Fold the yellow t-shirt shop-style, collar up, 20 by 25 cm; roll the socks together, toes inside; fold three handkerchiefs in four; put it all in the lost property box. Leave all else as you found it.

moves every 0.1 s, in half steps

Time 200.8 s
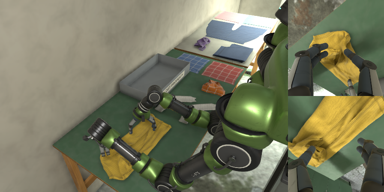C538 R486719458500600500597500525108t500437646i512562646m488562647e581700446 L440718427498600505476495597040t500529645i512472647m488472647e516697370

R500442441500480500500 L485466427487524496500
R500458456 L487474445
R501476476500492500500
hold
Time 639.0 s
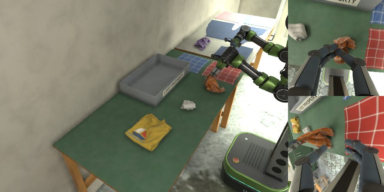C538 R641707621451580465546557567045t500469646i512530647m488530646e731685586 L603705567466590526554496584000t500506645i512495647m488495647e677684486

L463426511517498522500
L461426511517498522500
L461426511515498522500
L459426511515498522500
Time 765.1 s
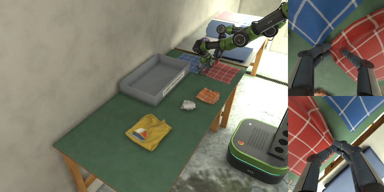C538 R643737673488599510477488597000t500495645i512500646m488503647e722666645 L609746638500600500599500511029t500523645i512478646m488478646e647651582

hold
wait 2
Lt500496500i500504500m500504500
Lt500495500
Li500504500m500504500
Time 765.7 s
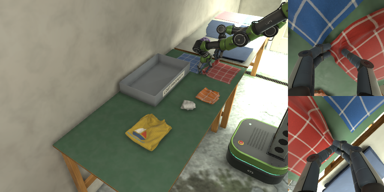C538 R643737673488599510477488597000t500495645i512500646m488503647e722665645 L609746638500600500599500511025t500522645i512480646m488480646e647650582

Lt500495500i500504500m500504500
L503504496t500495500i500504500m500504500
Lt500495500i500504500m500504500
Lt500495500i500504500m500504500
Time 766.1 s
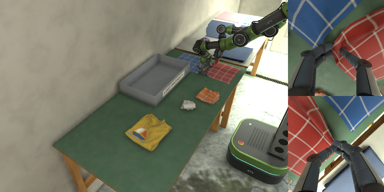C538 R643737673488599510477488597000t500495645i512500646m488503647e721665645 L609746638500600500599500511018t500519646i512484646m488484646e647650582

Lt500495500i500504500m500504500
Lt500495500i500504500m500504500
Lt500494499i500504500m500504500
Li500504500m500504500
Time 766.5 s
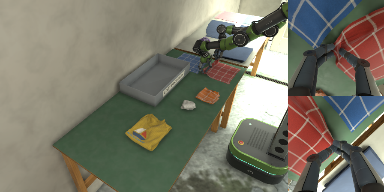C538 R643737673488599510477488597000t500495645i512500646m488503647e721665646 L609746638500600500599500511009t500515646i512489646m488489646e647650582

Lt500494499i500504500m500504500
Lt500496500i500504500m500504500
Lt500496501i500504501m500504501
Lt500496501i500504501m500504501
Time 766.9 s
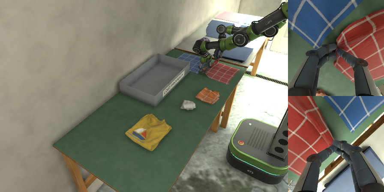C538 R643737673488599510477488597000t500495645i512500646m488503647e721665645 L609746638500600500599500511000t500510645i512493646m488493646e647650582

Lt500495500i500504500m500504500
Lt500494500i500506500m500506500
Lt500494497i500504498m500504498
Lt500489495i500508496m500508496
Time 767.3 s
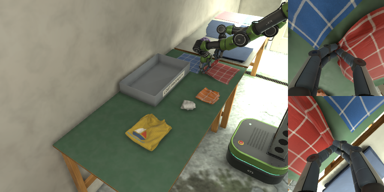C538 R643737673488599510477488597000t500495645i512500646m488503647e721665645 L609746638500600500599500511000t500509647i512495648m488496648e647650582

Lt500484492i500512494m500512494
hold
L505504495t500484493
L508504497
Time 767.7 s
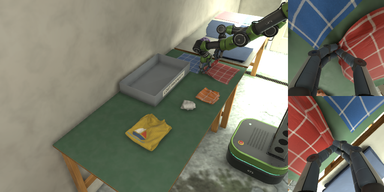C538 R643737673488599510477488597000t500495645i512500646m488503647e721665645 L609746638500600500599500511000t500508646i512496647m488497647e647651582

L510504497
L512504496
L514504496
L516504498
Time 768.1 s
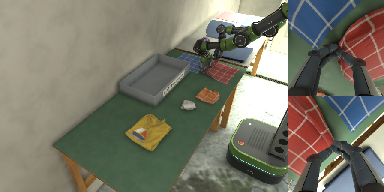C538 R643737673488599510477488597000t500495645i512500646m488503647e721665645 L610746638499600500599501511000t500508646i512496647m488496647e648652581

L516504498
L516504498
L516504498
hold
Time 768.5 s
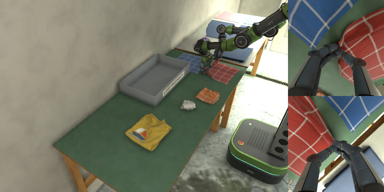C538 R643737673488599510477488597000t500495645i512500646m488503647e722666645 L611746638499600500599501511000t500508646i512496647m488496647e650653580

L512504496
hold
hold
hold
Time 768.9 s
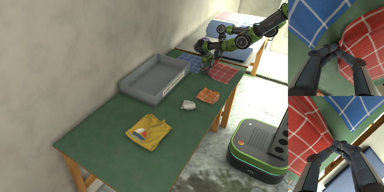C538 R643737673488599510477488597000t500495645i512500646m488503647e722665645 L612746638499600500599501511000t500508646i512496647m488496647e650654580

L509494493502502504500
L511480491505504509500
L513468488508504513500
L511458489510506515500
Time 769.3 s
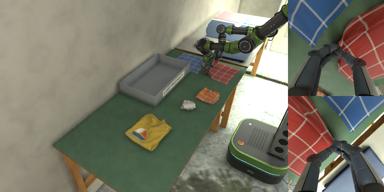C538 R643738673488599510477488597000t500495645i512500646m488503647e722666645 L613743637495600503599505509000t500508646i512495647m488496647e655659575

L512458486510506515500
L510462487510506515500
L507472491507504511500
hold
